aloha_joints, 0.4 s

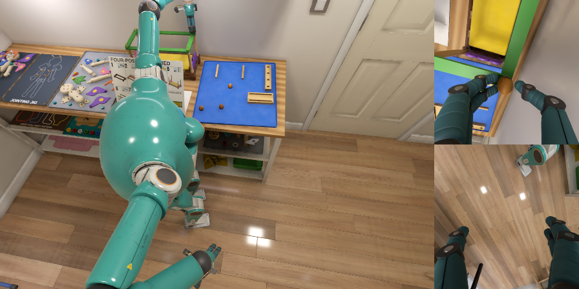R joints 65 134 -113 144 69 -36 -22, 112 -455 64, 1 1 -100, 64 77 1, 126, tips 0 -75 146, 12 74 147, -12 74 147. L joints 14 113 -33 48 -53 84 37, 250 778 247, 0 0 -100, 10 99 0, 27, tips 0 23 145, 12 -22 146, -12 -22 146. Torso joints 472. Base. Camera 195 -501 1024, 5 51 -86, 98 -19 -5
[0.244, 1.964, -0.584, 0.840, -0.920, 1.466, 0.650, 0.22, 0.000, 0.023, 0.145, 0.012, -0.022, 0.146, -0.012, -0.022, 0.146, 1.130, 2.342, -1.967, 2.510, 1.211, -0.632, -0.387, 1.00, 0.000, -0.075, 0.146, 0.012, 0.074, 0.147, -0.012, 0.074, 0.147, 0.472, 0.000, 0.000, 0.000]

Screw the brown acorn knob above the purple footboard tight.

[0.200, 1.986, -0.587, 0.855, -0.869, 1.444, 1.563, 0.23, 0.000, 0.023, 0.145, 0.012, -0.023, 0.146, -0.012, -0.023, 0.146, 1.130, 2.342, -1.967, 2.510, 1.211, -0.632, -0.387, 1.00, 0.000, -0.075, 0.146, 0.012, 0.074, 0.147, -0.012, 0.074, 0.147, 0.472, 0.000, 0.000, 0.000]
